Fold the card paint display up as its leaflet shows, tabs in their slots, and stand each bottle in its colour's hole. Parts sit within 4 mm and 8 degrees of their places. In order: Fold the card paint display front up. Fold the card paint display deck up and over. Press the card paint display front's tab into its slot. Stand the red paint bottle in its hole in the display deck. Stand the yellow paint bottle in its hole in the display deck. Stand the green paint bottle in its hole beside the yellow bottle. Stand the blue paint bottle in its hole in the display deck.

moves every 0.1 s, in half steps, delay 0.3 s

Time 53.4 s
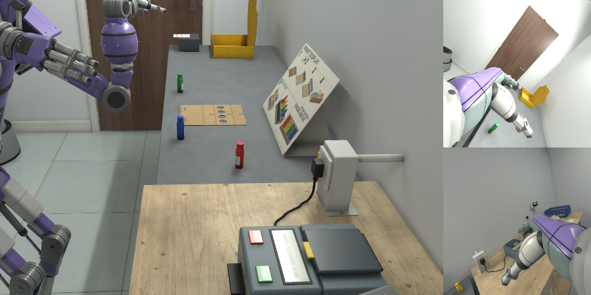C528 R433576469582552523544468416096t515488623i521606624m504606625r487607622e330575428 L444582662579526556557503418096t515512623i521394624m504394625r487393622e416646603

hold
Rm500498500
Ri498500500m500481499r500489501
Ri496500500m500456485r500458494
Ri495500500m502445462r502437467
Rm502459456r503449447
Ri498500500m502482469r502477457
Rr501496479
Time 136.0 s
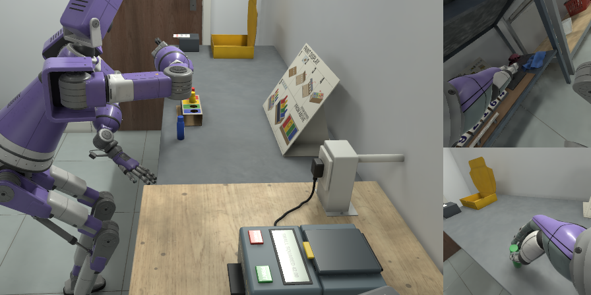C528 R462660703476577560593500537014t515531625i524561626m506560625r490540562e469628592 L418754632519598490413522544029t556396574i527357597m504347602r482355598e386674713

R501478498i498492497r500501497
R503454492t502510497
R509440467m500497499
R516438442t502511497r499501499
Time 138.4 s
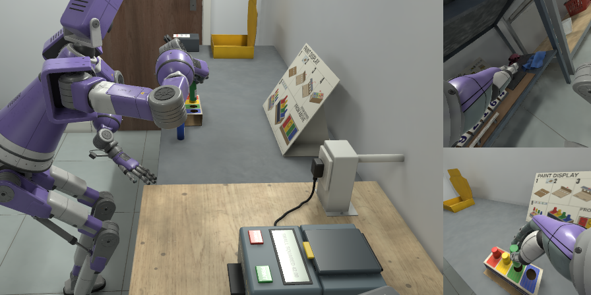C528 R479643638480580557595500532014t515531624i524561626m506560625r490543556e468623528 L418754632519598490413522544029t556396574i527357597m504347602r482355598e386674713

hold
hold
Rt503512497i499490497
hold
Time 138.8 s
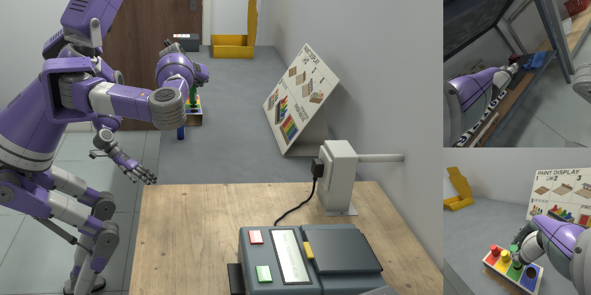C528 R479645638480580557595500532014t515531624i524561626m506560625r490543556e468624528 L418754632519598490413522544029t556396574i527357597m504347602r482355598e386674713

hold
R503506499499500502500
R504514499498500506500
R504516499
R502514501
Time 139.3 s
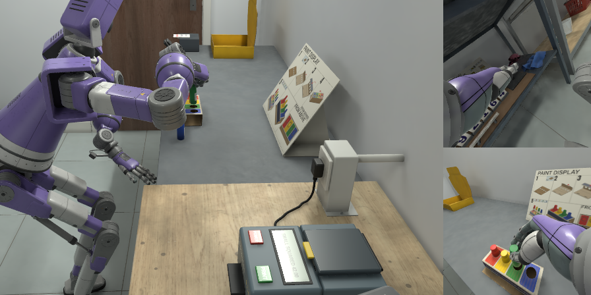C528 R479645638480580557595500532014t515531625i525560626m506559625r490543556e468623528 L418754632519598490413522544029t556396574i527357597m504347602r482355598e386674713

R500514500
R500512500
R500508500
hold
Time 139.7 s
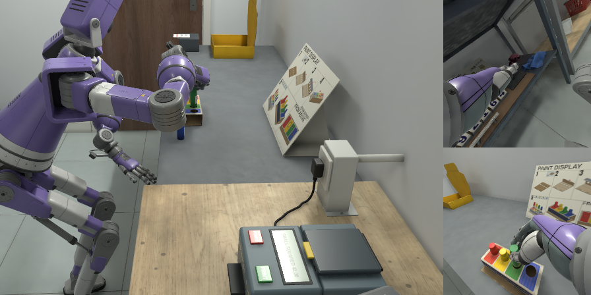C528 R480648637478580556595503532013t515531625i525560626m506559625r490543556e468625528 L418754632519598490413522544029t556396574i527357597m504347602r482355598e386674713

hold
hold
R501514498
R499528497t504512496i497490496m500498499
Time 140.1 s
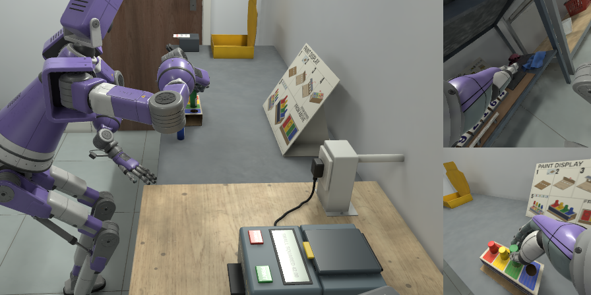C528 R480650637478580556595503532013t515531625i525560626m506559625r490543556e468626528 L418754632519598490413522544029t556396574i527357597m504347602r482355598e386674713

R499534497
R498534499
R498528499
R500518500502500501500t502509498i499492498m500499500
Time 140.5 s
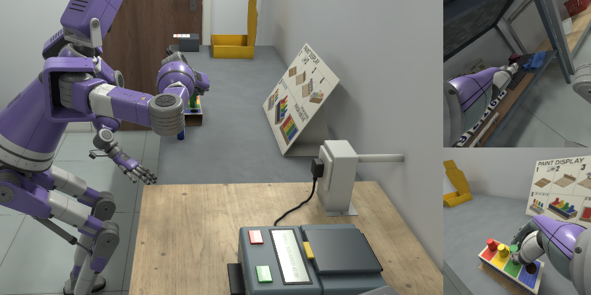C528 R480654637478580556595503532014t515531624i524560626m506559625r490543556e467628527 L418754632519598490413522544029t556396574i527357597m504347602r482355598e386674713

R500510500t501503499i500497499
Rt500499500i500501500m500501500
Rt500499500m500502500
Rt500498500i499502500m500503500
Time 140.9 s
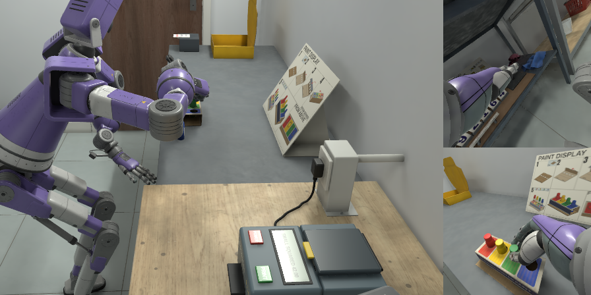C528 R480659637478579557595503532014t516531624i524561626m506559625r490543556e467631526 L418754632519598490413522544029t556396574i527357597m504347602r482355598e386674713

Rt500498500i500502500m500503500
Rt500494500i500507500m500506500r500499502
Rt500496500m500506500r500499505
Rt500498500i500504500r500497506
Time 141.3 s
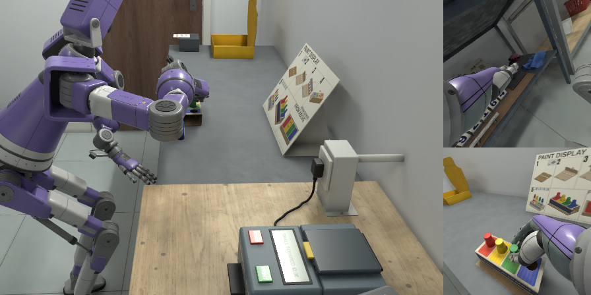C528 R480659637478579557595503532019t516528624i523563626m506561625r490543556e467632526 L418754632519598490413522544029t556396574i527357597m504347602r482355598e386674713

Rr500498506
Rr500499505
Rr500500504
hold
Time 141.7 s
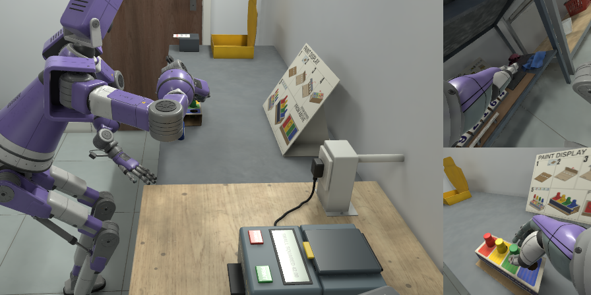C528 R480659637478579557595503532029t515524624i524569626m506567625r490541561e467632526 L418754632519598490413522544029t556396574i527357597m504347602r482355598e386674713

hold
R503478492
R504456482t499498500i500502499m500503500
R502450463500496500500t499493500i500508499m500509500
R501456441502490501500e465474441
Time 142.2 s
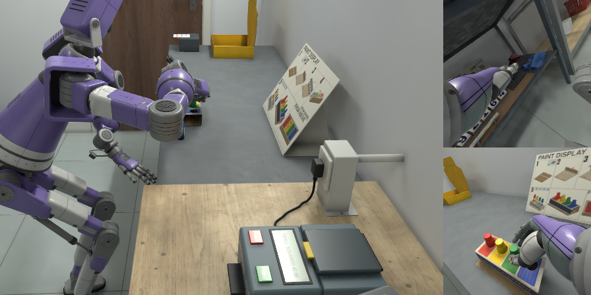C528 R480659637478579557595503532028t516525624i524569626m506568625r490540566e467632526 L418754632519598490413522544029t556396574i527357597m504347602r482355598e386674713

R498470419502484501500i500505500e445480420
R494484401503482499500
R492494396504480499500
R494500396504478501500
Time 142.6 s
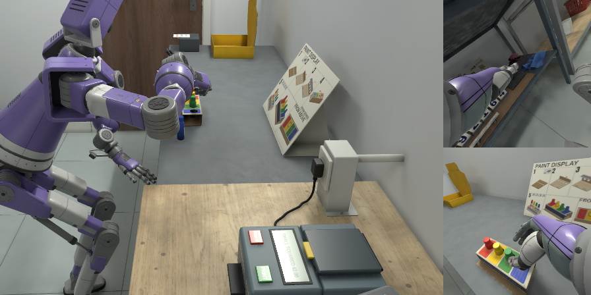C528 R480650629476579557593502535040t515520624i524575625m506575625r490540566e462626519 L418754632519598490413522544029t556396574i527357597m504347602r482355598e386674713

R495502403504478501500
R495506411502480501500
R495510422502484501500
R497512435502488501500
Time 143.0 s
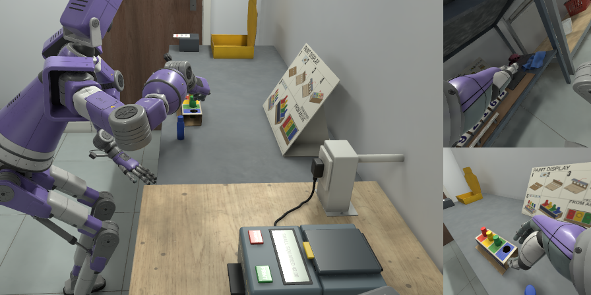C528 R478647607469578555587501549043t514518624i524576625m506577625r490540566e445626500 L418754632519598490413522544029t556396574i527357597m504347602r482355598e386674713

R498508463
hold
hold
hold
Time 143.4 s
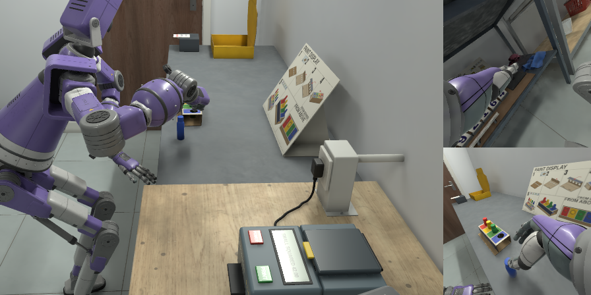C528 R477649590463577552581499559043t514518624i524576625m506577625r490540566e431625491 L418754632519598490413522544029t556396574i527357597m504347602r482355598e386674713

hold
R489518502t501503500i500498500m500498500
R478536507t501504500i500499500m501500500
R479536512t501508499i500497500m500498500r500500499
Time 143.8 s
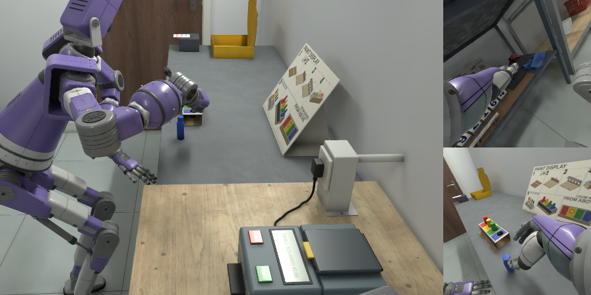C528 R477649588462577552580500559043t514518624i524576625m506577625r490540566e430625490 L418754632519598490413522544029t556396574i527357597m504347602r482355598e386674713

R482530515t500504500i500496500m500496500r501500500
R486528516t500504500i500496500
R488524517500498500500i500496500m500496500r500500501
R492514510i500496500m500496500
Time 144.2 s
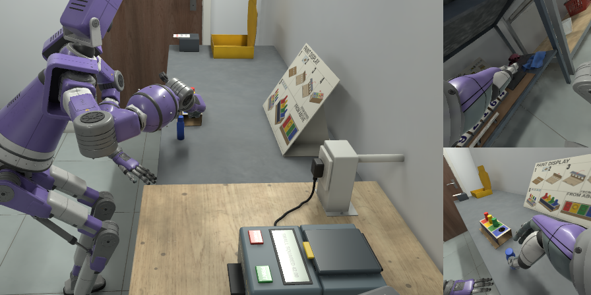C528 R474655590462577552580500559038t515522624i524575625m506576625r490540566e428625490 L418754632519598490413522544029t556396574i527357597m504347602r482355598e386674713

Rm500496500
Rt500502500i500499500m500499500
Rt500508498i500498499m500498499r500500498
Rt500501500i500499500m500500501r500500499
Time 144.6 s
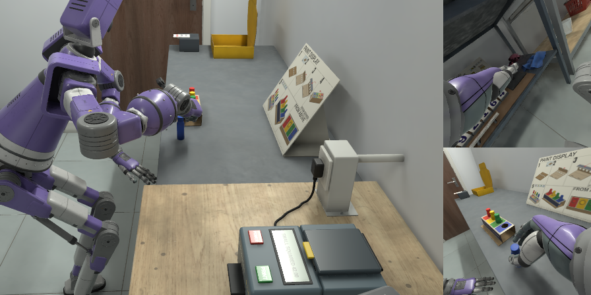C528 R471660593461577552580500560029t515526624i524569625m506570625r490540566e429626490 L418754632519598490413522544029t556396574i527357597m504347602r482355598e386674713

Rt500503499i500498500m500498500
Rt500499501i500498501m500497501r500500501
Rt500502501i500497501m500495500
Ri500496500m500496500
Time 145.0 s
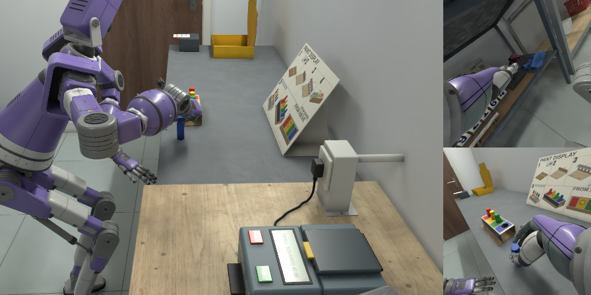C528 R471660593461577551580500560023t515530624i524567625m506568625r490540565e429626490 L418754632519598490413522544029t556396574i527357597m504347602r482355598e386674713

Rt500504500i500494500m500495500
Rt500505500i500494500m500495500
Rt499500500i500499500m500495500
Rt500505499i499498499m500499499
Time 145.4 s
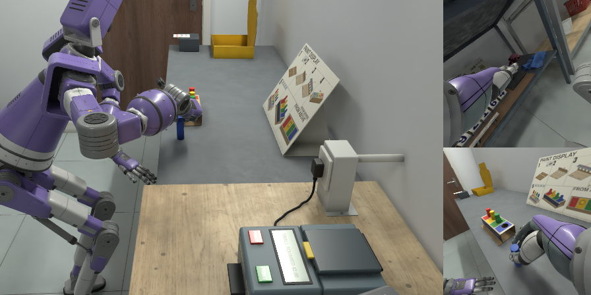C528 R471660593461577551580500560018t515530625i524564626m506564625r490540566e429626490 L418754632519598490413522544029t556396574i527357597m504347602r482355598e386674713

Rt501510497i499496498m500498498r500500498
Rt501515496i499494498m500497498r500500497
Rt501513496m500496498
Ri499493498m500494498r500500497
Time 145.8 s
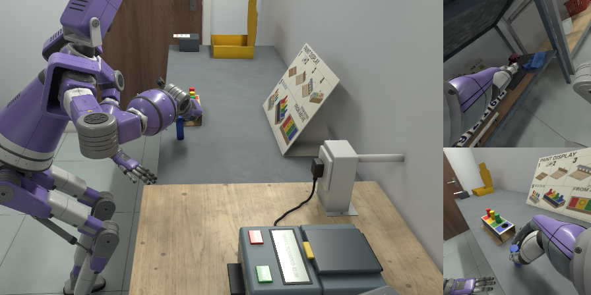C528 R471660593461577551580500560016t515530625i524562626m506561626r490540566e429626490 L418754632519598490413522544029t556396574i527357597m504347602r482355598e386674713

Rr500500497
hold
R500498500r500500497
R499480502
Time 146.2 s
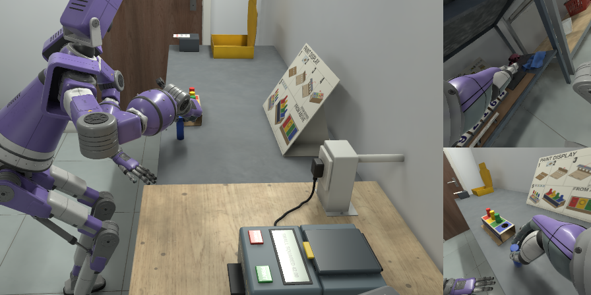C528 R471660593461577551580500560014t515532624i524562626m506562625r490540562e429626490 L418754632519598490413522544029t556396574i527357597m504347602r482355598e386674713

R500458506500502500500r500501497
R507448523500506500500
R514446545498512499500
R520454566496518499500r500501499e569496539
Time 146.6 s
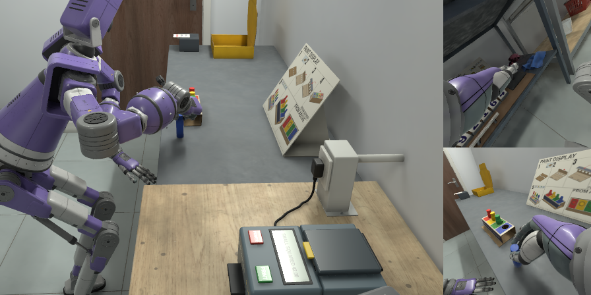C528 R471657593462577552580500560014t515532624i524562626m506561625r490540559e429626490 L418754632519598490413522544029t556396574i527357597m504347602r482355598e386674713

R521462579497522497500
R521468586497526497500
R522472584496526499500r500501499
R519480572499520497500
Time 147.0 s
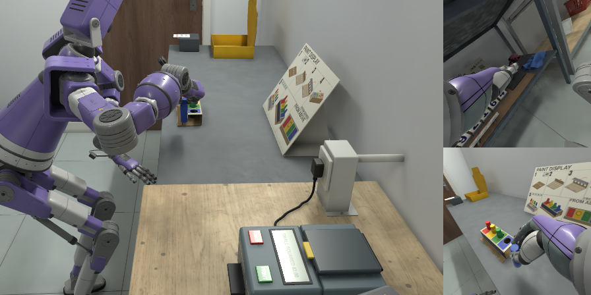C528 R474646604468578554586500551014t515532624i524562626m506561625r490542557e439625496 L418754632519598490413522544029t556396574i527357597m504347602r482355598e386674713

R517490561499516497500
R511502542500510500500
R505512527500506500500
R502520513
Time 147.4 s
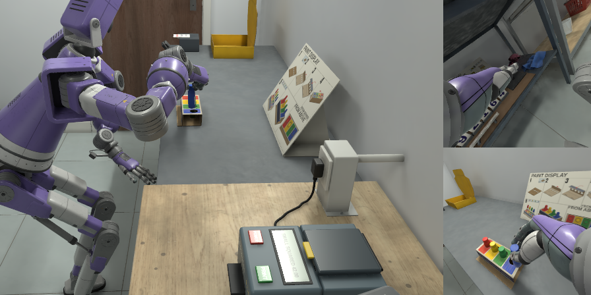C528 R479641621478580556593500536014t515532624i524562626m506561625r490543556e456623511 L418754632519598490413522544029t556396574i527357597m504347602r482355598e386674713

R501518503
R500510500
hold
R500502500500502500500
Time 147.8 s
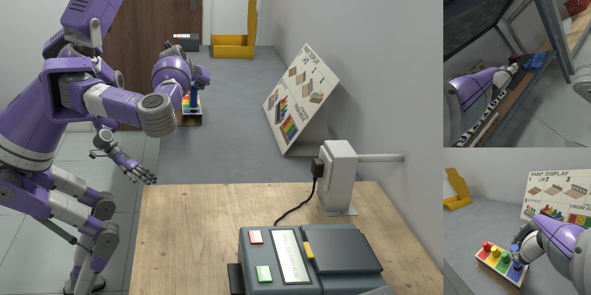C528 R481644627480580557595500533014t515532624i524562626m506561625r490543556e462624517 L418754632519598490413522544029t556396574i527357597m504347602r482355598e386674713

hold
hold
hold
hold
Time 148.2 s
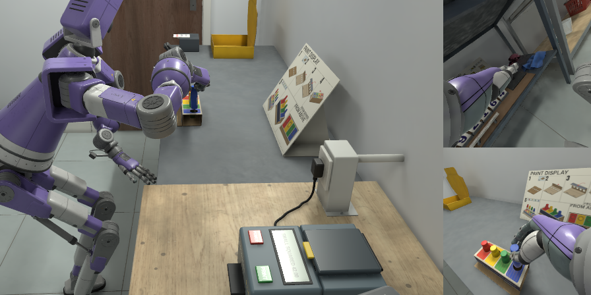C528 R481645627481580557595500532014t515532624i524562626m506561625r490543556e462625517 L418754632519598490413522544029t556396574i527357597m504347602r482355598e386674713

R499506497502500501500e496498494
R499512497504500501500e493502489
R501514498
R501514498501500503500
R500514500
R500512500
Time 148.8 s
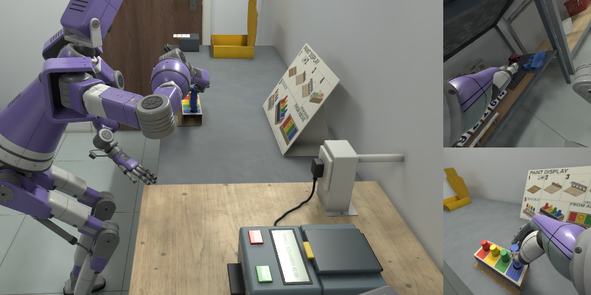C528 R481646626480579558595500532014t515532624i524562626m506561625r490543556e461625516 L418754632519598490413522544029t556396574i527357597m504347602r482355598e386674713

R500508500
hold
hold
hold
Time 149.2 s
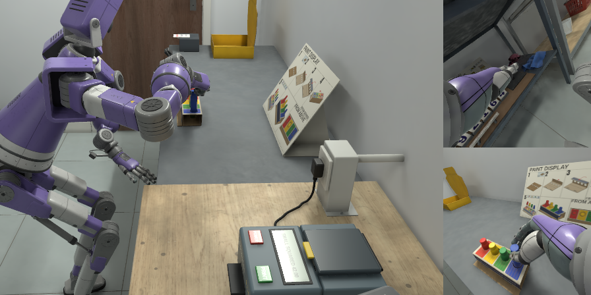C528 R481649626480578559595501532014t515532624i524562626m506561625r490543556e460626516 L418754632519598490413522544029t556396574i527357597m504347602r482355598e386674713

R498514499
R498530499
R498536499
R498534499501500498500
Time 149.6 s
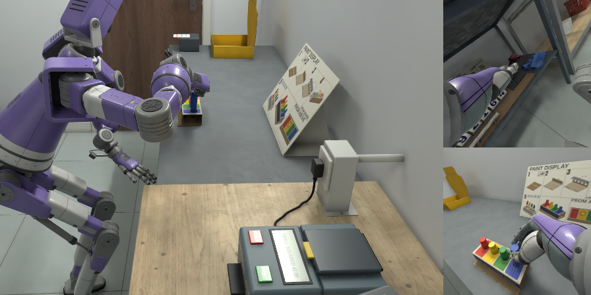C528 R481650626480578559595501532014t515532624i524562626m506561625r490543556e460627516 L418754632519598490413522544029t556396574i527357597m504347602r482355598e386674713

R498526499
R498520499t502509497i499495498m500496498
Rt501503499i500498499m500499499
Rt500499500i500501500m500501500
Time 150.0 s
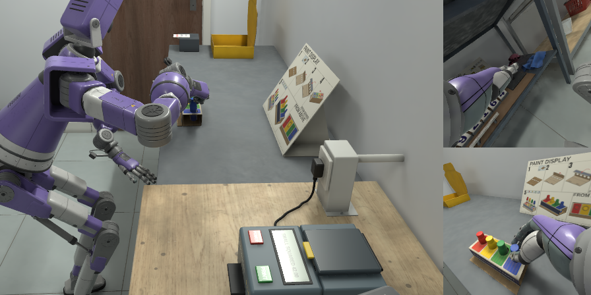C528 R480657626480578559595500532014t515532624i524562626m506561625r490543556e460630515 L418754632519598490413522544029t556396574i527357597m504347602r482355598e386674713

R500500500i500501500m500501500
Rt500498500i500502500m500502500
Rt500498500i500503500m500503500
Rt500495500i500506500m500506500r500499502
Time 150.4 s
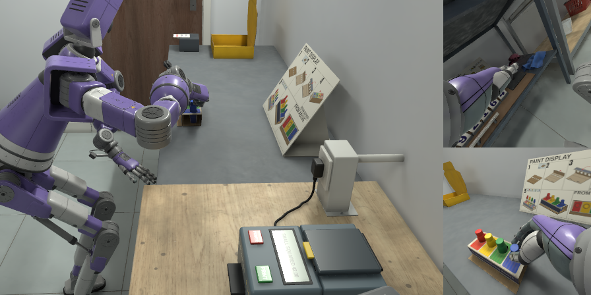C528 R480659626480578559595500532017t516531624i524563626m506562625r490543556e459631515 L418754632519598490413522544029t556396574i527357597m504347602r482355598e386674713

Ri500504500r500499505
Rm500503500r500499505
Rr500499506
Rr500499505
Rr500499504
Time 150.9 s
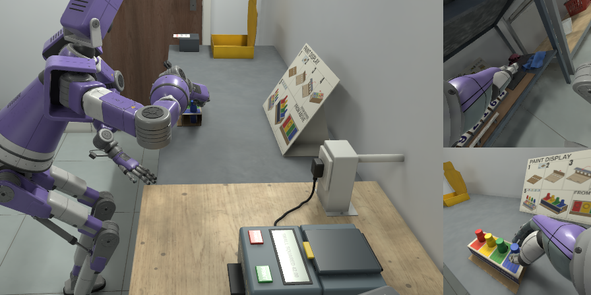C528 R480659626480578559595500532027t516526625i524568626m507568625r490542558e459631515 L418754632519598490413522544029t556396574i527357597m504347602r482355598e386674713

hold
Rr500500501
Rr500500501
R501496498
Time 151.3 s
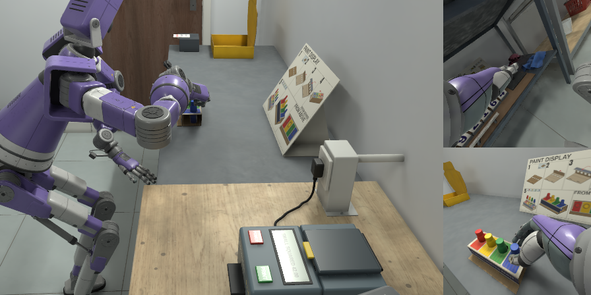C528 R480659626480578559595500532028t515525625i524568625m507569625r490540565e459631515 L418754632519598490413522544029t556396574i527357597m504347602r482355598e386674713

R503478492
R505458487t500497500i499503500m500502500
R506446483t500492500i499508500m500508500
R507440479
R511430474i500505500e487464483
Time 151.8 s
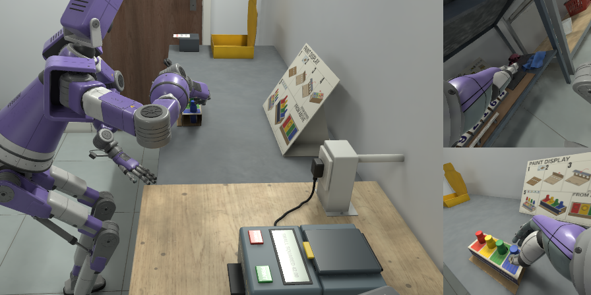C528 R480656625480578559595500532028t515525625i524568625m507569625r490540566e459631514 L418754632519598490413522544029t556396574i527357597m504347602r482355598e386674713

R510426470
R510422470
R510428472
R506456483
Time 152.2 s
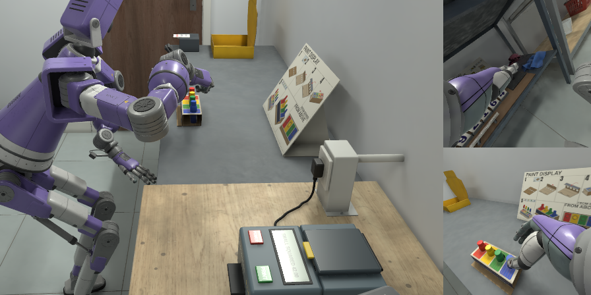C528 R482642620480578559595500532043t515518625i523576626m507576625r490540566e457624511 L418754632519598490413522544029t556396574i527357597m504347602r482355598e386674713

hold
hold
hold
hold
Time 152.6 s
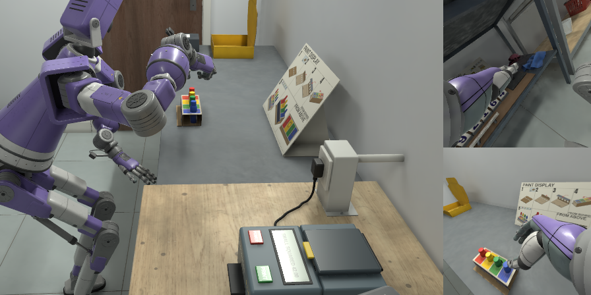C528 R484629615480578559595500532044t515517624i523576626m507577625r490540566e455619509 L418754632519598490413522544029t556396574i527357597m504347602r482355598e386674713

hold
hold
hold
hold
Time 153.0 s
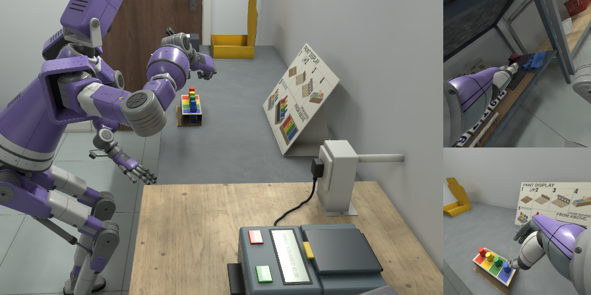C528 R484630615480578559595500532044t515517624i523576626m507577625r490540566e455619509 L418754632519598490413522544029t556396574i527357597m504347602r482355598e386674713

hold
hold
hold
